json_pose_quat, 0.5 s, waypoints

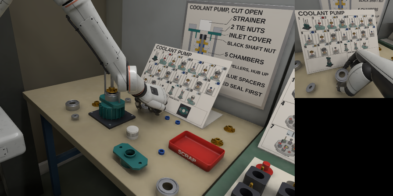R 689 -142 26, 30 50 -81, 86 -51 0, 32, tips 21 29 177, 22 104 178, 9 61 96, -14 57 86, -30 57 78. Base. Camera 46 -711 457, 68 61 -41, 69 -72 7
{"arm": {"position": [0.689, -0.142, 0.026], "rotation": [0.151, -0.828, -0.470, -0.268], "gripper": 0.032, "thumb": [0.021, 0.029, 0.177], "index": [0.022, 0.104, 0.178], "middle": [0.009, 0.061, 0.096], "ring": [-0.014, 0.057, 0.086], "little": [-0.030, 0.057, 0.078]}, "base": [0.000, 0.000, 0.000]}

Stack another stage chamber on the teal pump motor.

{"arm": {"position": [0.689, -0.142, 0.049], "gripper": 0.017, "thumb": [0.023, 0.045, 0.174], "index": [0.023, 0.089, 0.175], "middle": [0.009, 0.062, 0.090], "ring": [-0.015, 0.059, 0.080], "little": [-0.030, 0.059, 0.073]}}
